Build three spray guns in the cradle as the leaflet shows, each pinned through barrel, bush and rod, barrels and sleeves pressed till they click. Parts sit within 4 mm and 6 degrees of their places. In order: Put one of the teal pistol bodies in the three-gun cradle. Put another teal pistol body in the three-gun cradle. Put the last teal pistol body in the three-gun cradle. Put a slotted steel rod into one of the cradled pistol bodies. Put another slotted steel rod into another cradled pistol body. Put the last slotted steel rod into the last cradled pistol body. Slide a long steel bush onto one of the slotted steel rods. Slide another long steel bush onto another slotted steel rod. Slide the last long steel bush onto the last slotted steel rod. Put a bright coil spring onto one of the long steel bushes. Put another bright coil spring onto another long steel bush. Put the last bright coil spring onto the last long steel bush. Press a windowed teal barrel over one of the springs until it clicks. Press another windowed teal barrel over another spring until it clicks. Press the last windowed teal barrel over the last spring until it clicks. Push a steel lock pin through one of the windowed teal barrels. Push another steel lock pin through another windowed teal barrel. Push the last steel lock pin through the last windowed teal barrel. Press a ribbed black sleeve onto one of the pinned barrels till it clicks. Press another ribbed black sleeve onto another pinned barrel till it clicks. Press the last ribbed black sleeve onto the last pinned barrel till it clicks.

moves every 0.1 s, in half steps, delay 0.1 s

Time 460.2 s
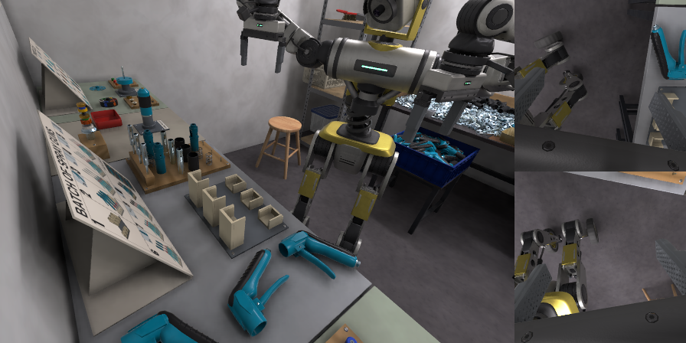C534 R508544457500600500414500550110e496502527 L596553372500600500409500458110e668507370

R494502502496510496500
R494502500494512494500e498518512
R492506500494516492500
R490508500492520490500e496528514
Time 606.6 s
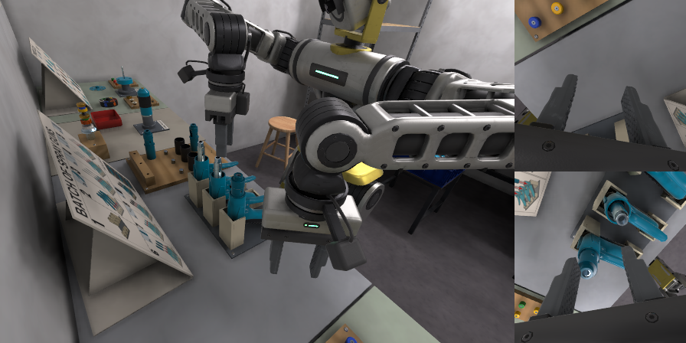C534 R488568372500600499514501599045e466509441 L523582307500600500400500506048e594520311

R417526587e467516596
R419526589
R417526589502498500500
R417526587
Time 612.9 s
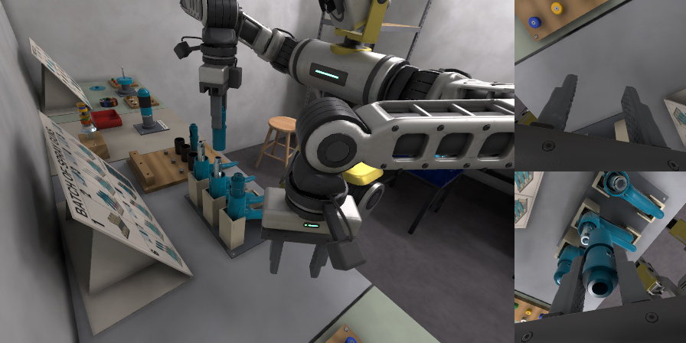C534 R485561383500600500514500599030e464504452 L523582307500600500400500506048e594520311

R500516480500498500500
R498518490
R498526498
R500546500
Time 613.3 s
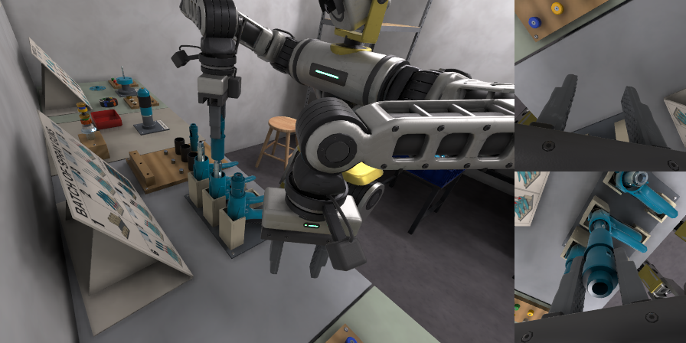C534 R485564378500600500512500599030e465506447 L523582307500600500400500506048e594520311

R500564500
R500564500
R500554500
R500548500e498514494
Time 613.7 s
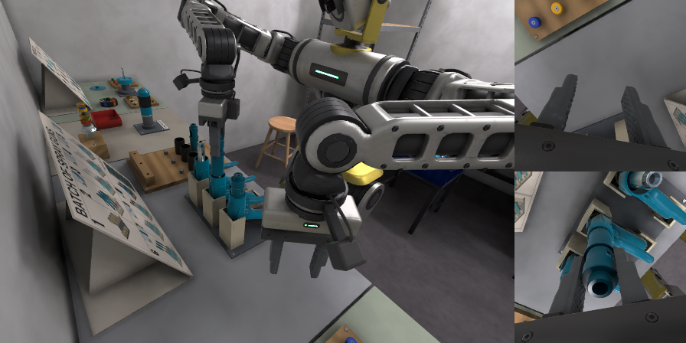C534 R485576378500600500513500599030e463511446 L522582307500600500400500506048e594520311

R500548502
R500542500
R500540500
R498540502
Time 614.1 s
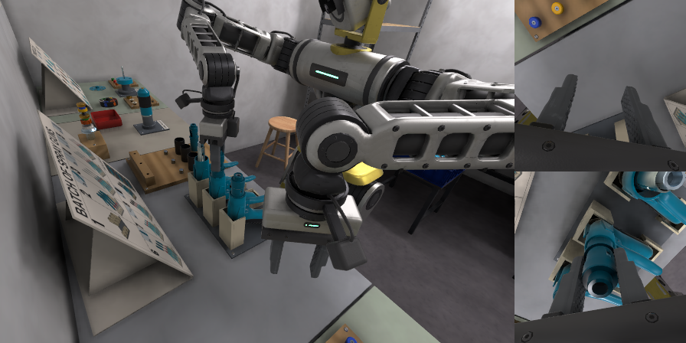C534 R485585378500600500512500599030e462515445 L523581307500600500400500506048e594520311

R498540502
R498528502
hold
hold
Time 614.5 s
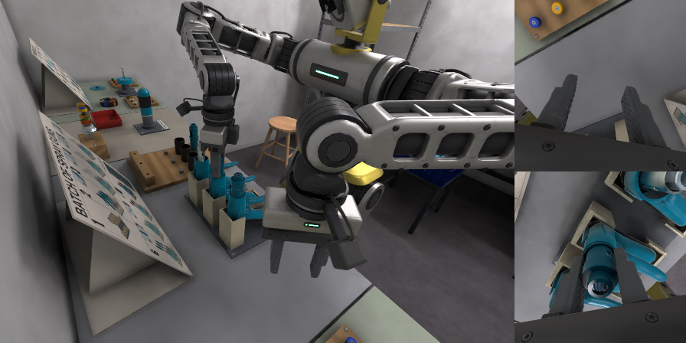C534 R486589378500600500512500599030e462517444 L523582307500600500400500506048e594520311

hold
R498510500
R498502500502500500515
R498500500
hold
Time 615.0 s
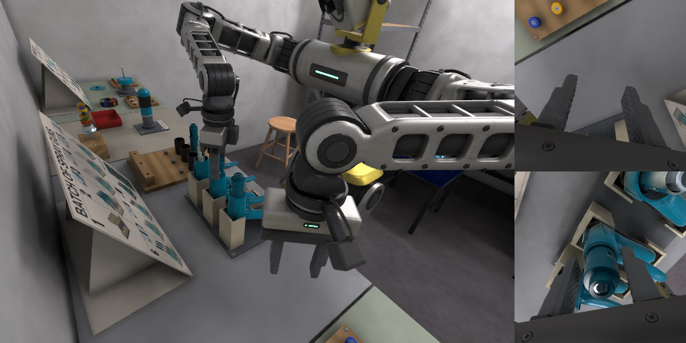C534 R485589378500600500512500599045e462517444 L522582307500600500400500506048e594520311

hold
R500496500
R500482500
R500464502
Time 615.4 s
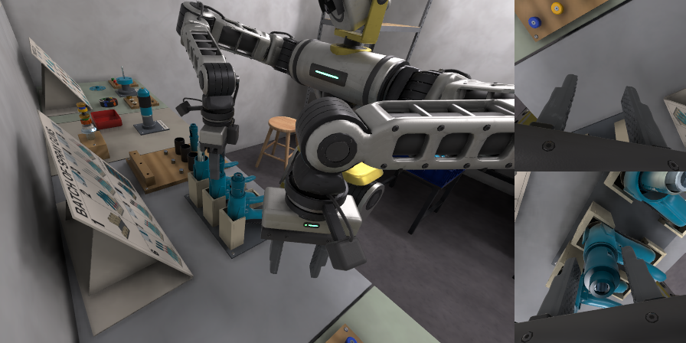C534 R485589378500600500512500599045e462517444 L522582307500600500400500506048e594520311

R498432504
R496410512
R482430546500496500500
R467466584500492500500e481482592
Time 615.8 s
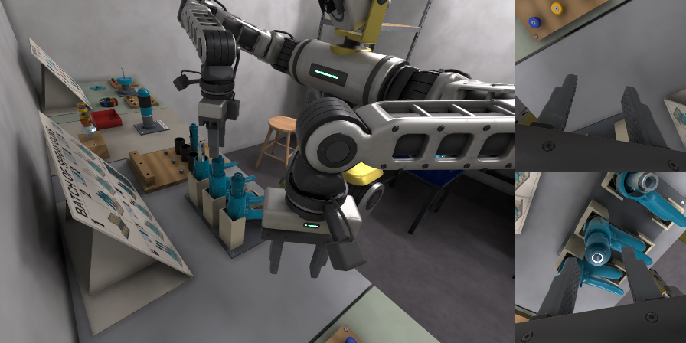C534 R485573381499600500512500599045e463511447 L523582307500600500400500506048e594520311

R459500606500490500500e477502610
R459522612500488500500e481518616
R457532614502488500500e489528620
R457532614502490500500e499534622
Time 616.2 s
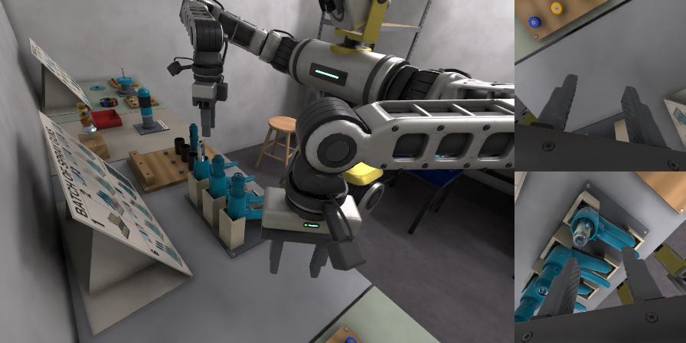C534 R475574404499600499504501600045e458510470 L523582307500600500400500506048e594520311

R457532614502490500500e511538622
R459532612502488500500e523540620
R459530612500488500500
R457530612500490500500
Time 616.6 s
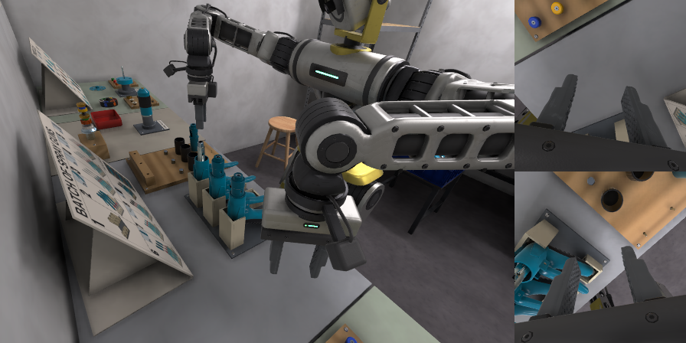C534 R466581429500600500495500600045e460519497 L523582307500600500400500506048e594520311

R457532612502490500500
R457532612502490500500
R459532606502490500500
R463532594502490500500
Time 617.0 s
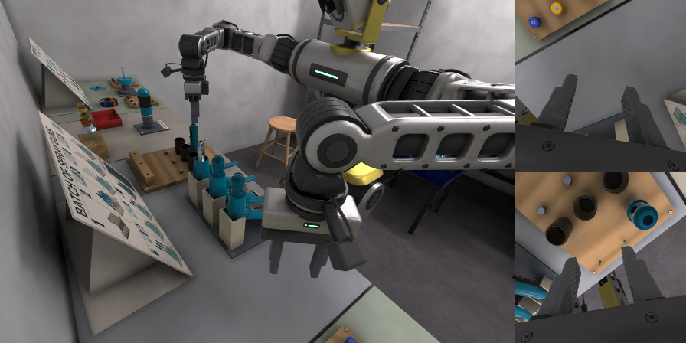C534 R456588453500600499487501599045e473531521 L523582307500600500400500506048e594520311

R475532564
R486528534
R494516512500498502500
hold
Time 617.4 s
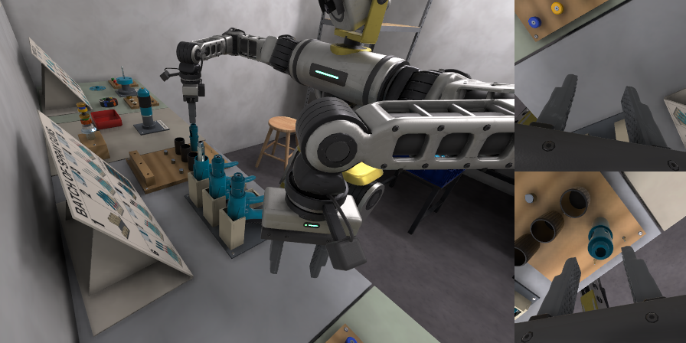C534 R452594465500600500484500599045e482537531 L523582307500600500400500505048e594520311

R500500500
hold
R500502500
R500514498502500498500
R500530498
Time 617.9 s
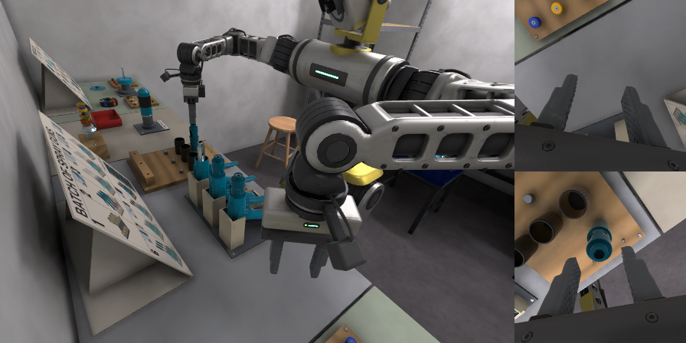C534 R452595466499600500483500599045e483538531 L523582307500600500400500506048e594520311

R500548498
R500560500
R500552500
R500536500
